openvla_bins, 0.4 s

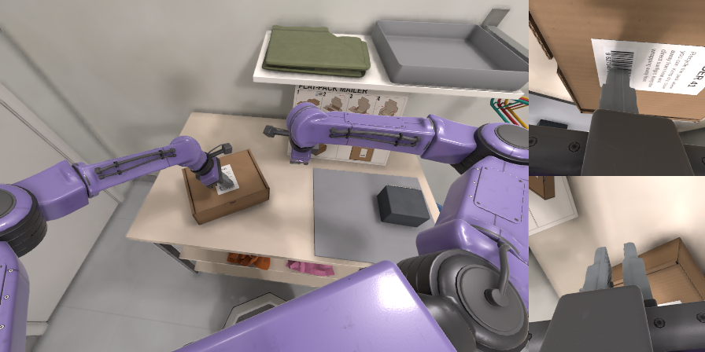R 102 -59 647, 4 25 97, -11 96 -24, 16. L -125 26 714, 41 44 80, -23 -79 56, 0. Base. Head -20 54. Camera 1471, 0 -59 -81

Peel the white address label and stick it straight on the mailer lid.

128 128 128 128 128 128 44 128 126 125 127 128 128 0 128 128 128 128 128
